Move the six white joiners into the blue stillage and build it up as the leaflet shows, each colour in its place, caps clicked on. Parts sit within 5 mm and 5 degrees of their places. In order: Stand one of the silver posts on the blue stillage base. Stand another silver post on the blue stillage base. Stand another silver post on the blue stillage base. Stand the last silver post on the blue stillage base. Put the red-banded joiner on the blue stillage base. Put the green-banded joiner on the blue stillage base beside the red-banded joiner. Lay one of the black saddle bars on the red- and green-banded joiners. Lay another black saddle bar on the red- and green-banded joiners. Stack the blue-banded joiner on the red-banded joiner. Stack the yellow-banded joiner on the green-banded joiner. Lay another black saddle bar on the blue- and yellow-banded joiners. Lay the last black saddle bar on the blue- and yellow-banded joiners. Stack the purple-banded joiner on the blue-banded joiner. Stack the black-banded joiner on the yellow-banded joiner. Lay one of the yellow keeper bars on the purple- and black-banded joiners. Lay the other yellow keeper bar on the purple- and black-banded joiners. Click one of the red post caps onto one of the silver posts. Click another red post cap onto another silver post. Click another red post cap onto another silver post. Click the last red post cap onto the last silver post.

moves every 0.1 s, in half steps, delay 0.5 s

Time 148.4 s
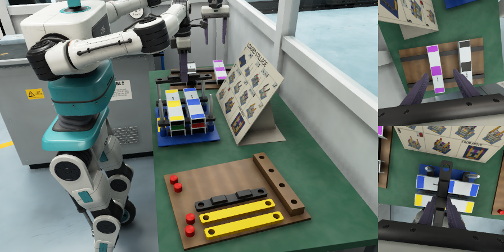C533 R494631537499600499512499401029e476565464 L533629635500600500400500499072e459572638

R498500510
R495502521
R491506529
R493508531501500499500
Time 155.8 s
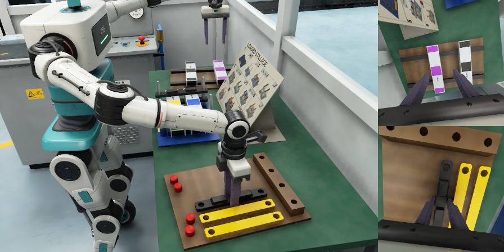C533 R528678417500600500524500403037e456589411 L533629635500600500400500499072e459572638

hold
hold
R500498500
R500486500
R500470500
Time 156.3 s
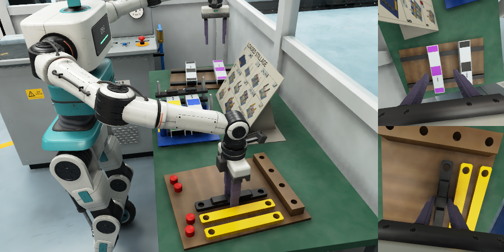C533 R528678417500600500524500403036e457589411 L533629635500600500400500499072e459572638

R500452500
R500446500
R500462500
R500486500
hold
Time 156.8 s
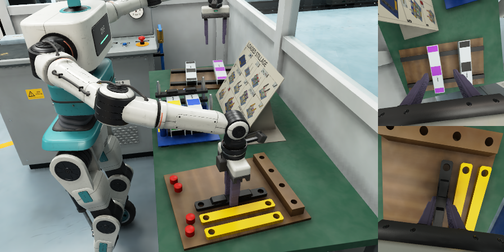C533 R528677417500600500524500403029e456589411 L533629635500600500400500499072e459572638

hold
R495492518
R485486537500502500500
R477476555
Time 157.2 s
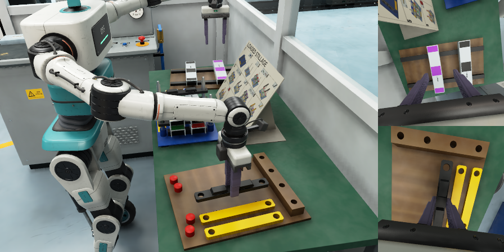C533 R528668417500600500524500403029e455584409 L533629635500600500400500499072e459572638

R471470569500502500500
R466464582500504500500e492476491
R461462591501504501500e496474498
R459460595501504501500
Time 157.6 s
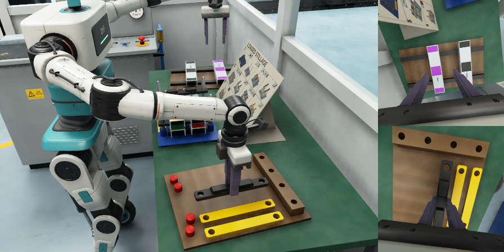C533 R528667419500600500524500403029e455584409 L533629635500600500400500499072e459572638

R459460595501504501500
R459458595
R459458595501502501500
R459460595501504501500
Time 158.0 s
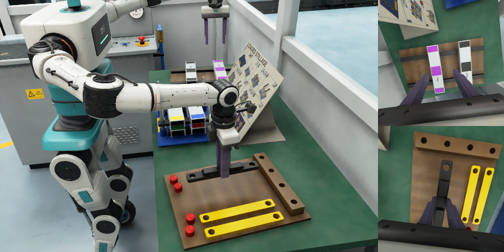C533 R522661433501600499522499402029e452580406 L533629635500600500400500499072e459572638

R461460597501504501500
R461460594501504501500e529470538
R461460594501504501500e531470544
R459460595
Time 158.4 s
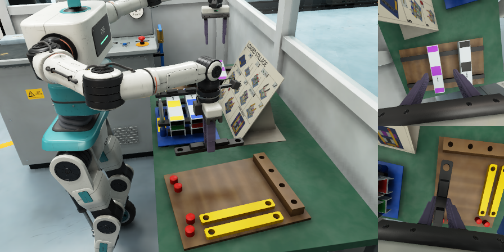C533 R513652454501600500519500402029e454576408 L533629635500600500400500499072e459572638

R459460593500502500500
R466464582500504500500
R471470569
R477478553501502501500
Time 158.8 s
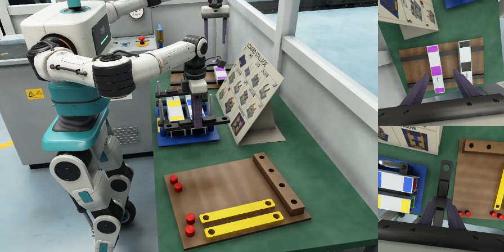C533 R504643475500600500516500401029e459571414 L533629635500600500400500499072e459572638

R484486536
R493492519
hold
hold
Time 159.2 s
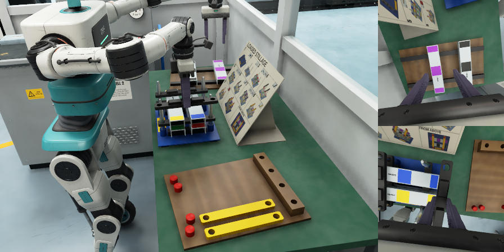C533 R496635494501600499514499401029e466566425 L533629635500600500400500499072e459572638

hold
hold
R510502518
R519506534
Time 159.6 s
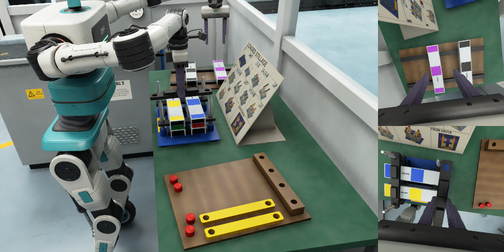C533 R492632503500600500513500401029e469563431 L533629635500600500400500499072e459572638

R518512532
R512516522
R505514509
R501512501
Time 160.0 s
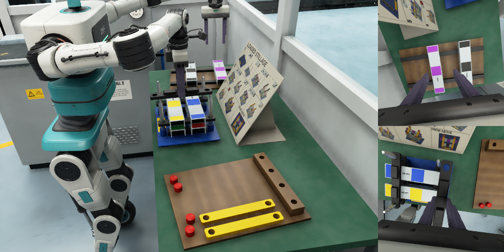C533 R492631503500600500513500401029e469563431 L533629635500600500400500499072e459572638

R500514500
R500516500
R500518500
R500520500
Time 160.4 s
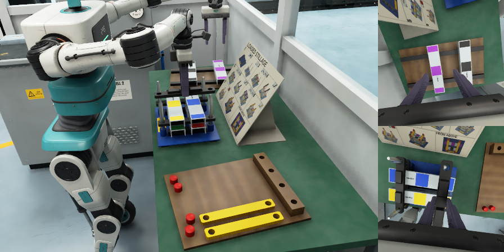C533 R495634509500600500513500401029e472565438 L533629635500600500400500498072e459572638

R500526500
R500532500
R500542500
R500550500
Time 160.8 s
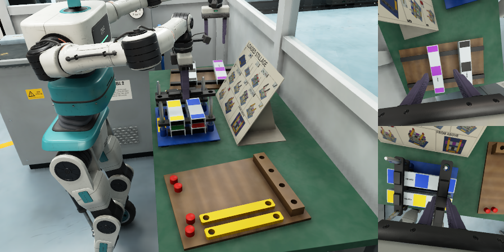C533 R495637509500600500513500401029e472566438 L533629635500600500400500499072e459572638

R500544500
R500530500
R500518500
R500512500
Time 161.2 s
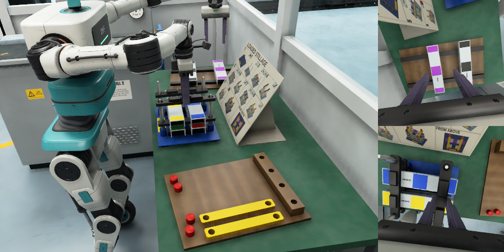C533 R495643509500600500513500401029e472569438 L533629635500600500400500499072e459572638

hold
R500500500
hold
hold
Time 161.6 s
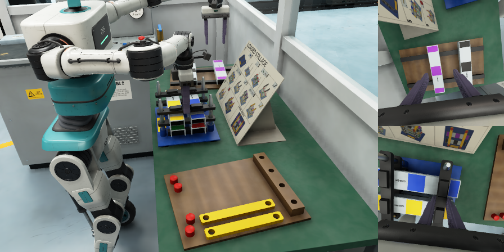C533 R496652509500600500513500401029e473574438 L533629635500600500400500499072e459572638

R500500500500500500512
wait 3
R500490500 L503506503501500501495
R500472500 L507520507
R499456490e493472490 L511536512500500500500
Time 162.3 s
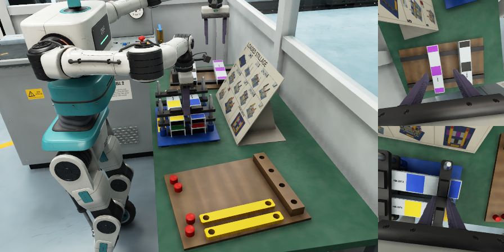C533 R495654509500600500513500401029e473575438 L533629635500600500400500499072e459572638

R497448473500502500500e487468477 L515550516
R497452446e476472452 L517562519
R496468418500502500500 L519570521
R496480402500504500500 L520568522
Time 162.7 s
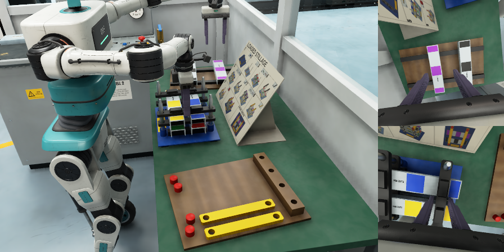C533 R495653509500600500513500401041e473574438 L533630635500600500400500499072e459572638

R494482398499504501500 L519560521
R494482398499504501500 L515548516
R494484398499504501500 L511536512
R494484398499504501500 L507522507
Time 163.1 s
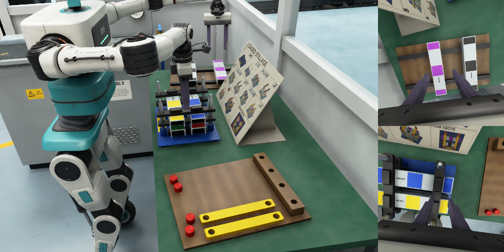C533 R495643503500600500512500401041e470568432 L536640638499600500400499499067e462577636

R493484399
R493484399500504500500
R494482398e435502454
R496482399499504501500e440500463
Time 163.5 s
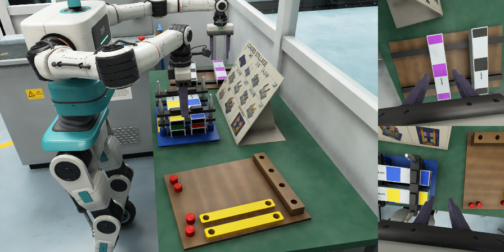C533 R494638481501600500509500400041e459568414 L540654642499600500400499499067e466583630

R494484398499504501500
R495486405499504501500
R496486418
R498488435497502500500
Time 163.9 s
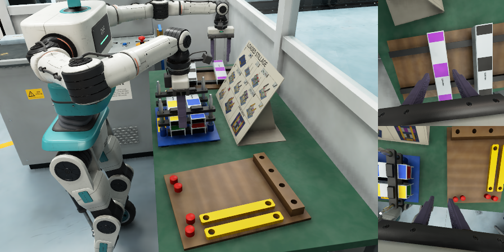C533 R493635459500600501506501400041e444570401 L541656643500600500400500499067e467584629

R498492453
R499496472500502500500
R499498487500502500500
hold
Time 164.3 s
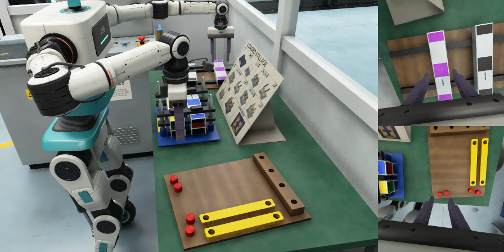C533 R492631437500600501504501400041e431571393 L541656643500600500400500499067e467584629

hold
L500514500
L501530499
L501544499
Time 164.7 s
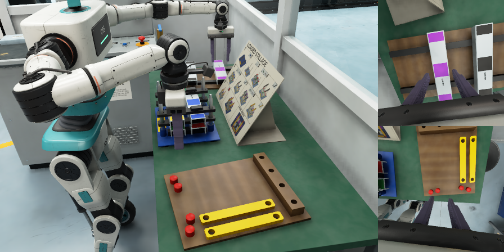C533 R491629426500600501502501400041e426572391 L541656643500600500400500499067e467584629

L500550500
L500548500
L500540500
L500528500
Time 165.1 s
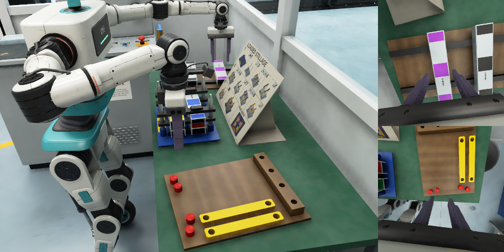C533 R491629426500600500502500400041e426572391 L541657643500600500400500498067e467585629

L500518500
L500508500
hold
hold
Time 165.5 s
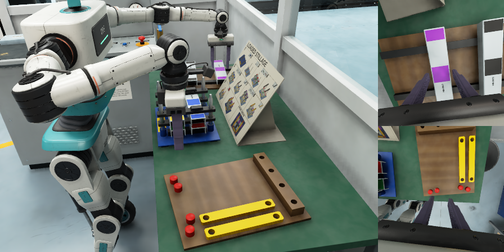C533 R491629426500600500502500400041e426572391 L541667643500600500400500498067e468590626

L500500500500500500460
L500500500500500500460
L500500500500500500460
hold
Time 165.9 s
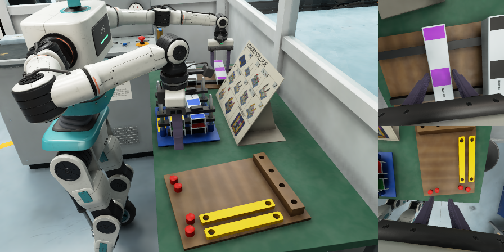C533 R491629426500600500502500400041e426572391 L541672643500600500400500499067e469592624

L500500500500500500460
L500500500500500500490
L500498500500500500490
L500492500500500500490
L500482500
L500466500
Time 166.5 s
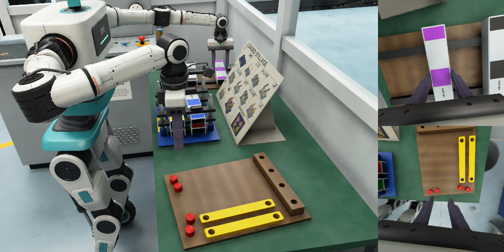C533 R491629426500600500502500400041e426572391 L541672643500600500400500499056e469592625

L500456500
L500452500
L500456500
L501472499
L500490500
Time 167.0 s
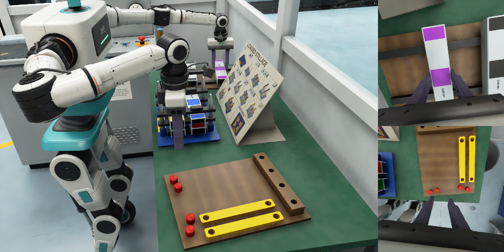C533 R491629426500600500502500400041e426572391 L541670643500600500400500499056e468591625

hold
hold
L496482490e497484511
L493464480
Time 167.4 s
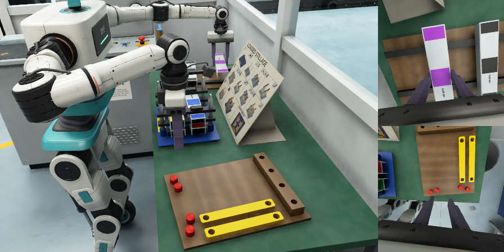C533 R491629426500600500502500400041e426572391 L541661643500600500400500499056e467587628

L489444470
L487432461
L484422450499498501500
L479422438
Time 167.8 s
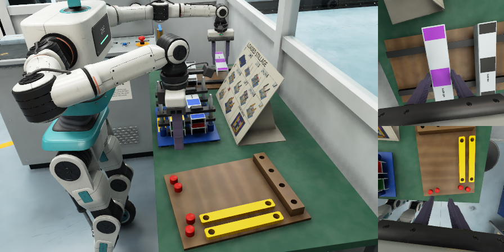C533 R491629426500600500502500400041e426572391 L541660643500600500400500499056e467586628

L472440421499498501500
L467462406499498501500e487482512
L466474402499498501500e494484505
L467476400499496501500e499486499
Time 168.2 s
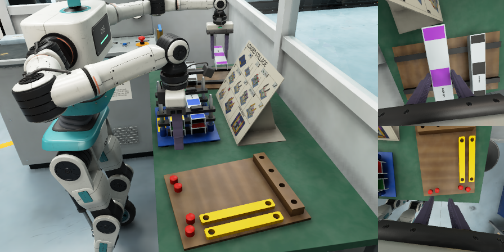C533 R491629426500600500502500400041e426572391 L538647636500600501400500498056e463580634

L466476399
L466476399499498501500
L468478398499498501500
L466482399499498501500
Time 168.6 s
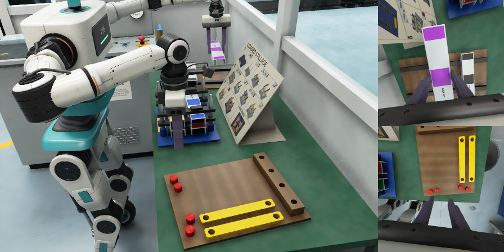C533 R491629426500600500502500400041e426572391 L532636618500600500400500496056e460575637

L465488397499498501500e525488467
L465496397500498500500e526488463
L466498399500498500500e529492458
L468498398499498501500e529494455
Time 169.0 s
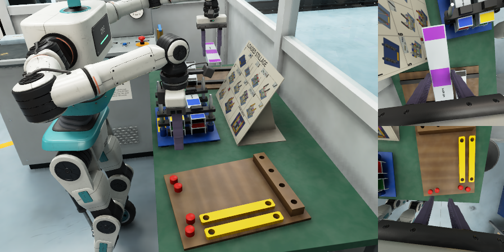C533 R491629426500600500502500400041e426572391 L525631596500600500400500494056e461573636

L466500399499496501500
L465500397
L466498399
L467498400499498501500
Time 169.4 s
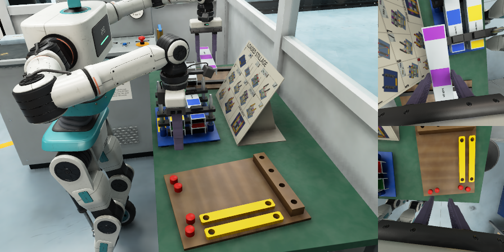C533 R491629426500600500502500400041e426573391 L518629574500600501400500492056e466571629

L470498412e520490439
L474500426499498499500
L482500444499498499500
L487500461
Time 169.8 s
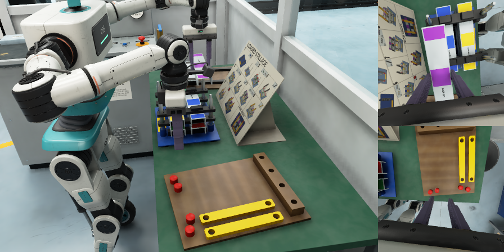C533 R491629426500600500502500400041e426572391 L510629552500600501401500490056e473570618

L494498481
hold
hold
hold
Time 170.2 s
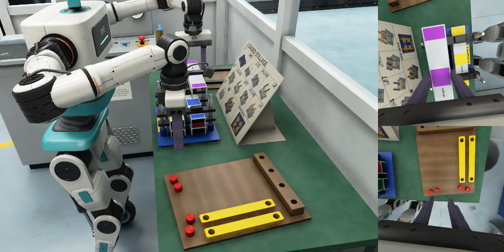C533 R491629426500600500502500400041e426573391 L504629534500600500401500488056e478568605

hold
hold
L499500501
hold
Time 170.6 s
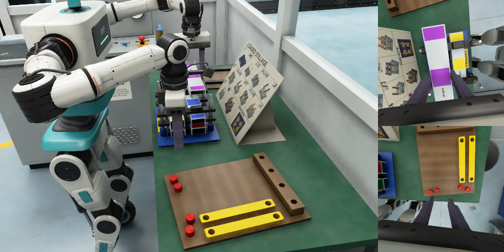C533 R491629426500600500502500400041e426572391 L503629530500600500401500488056e479569600

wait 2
L500512500
L500526500
L499544501
L499554501
L500554500
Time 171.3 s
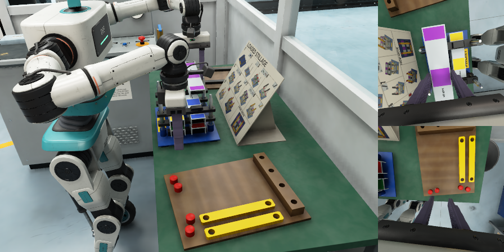C533 R491629426500600500502500400041e426573391 L503629530500600500401500488056e479569601

L500548500e501518501
L500536500
L499522499
L500514500
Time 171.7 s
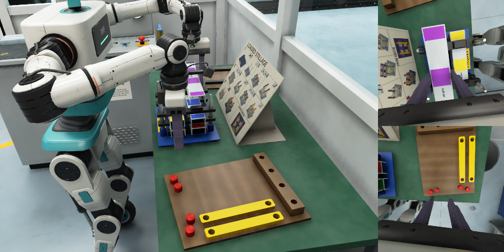C533 R491629426500600500502500400041e426572391 L503637530500600500401500488056e479572601

L500510500
hold
hold
L500500500500500500512
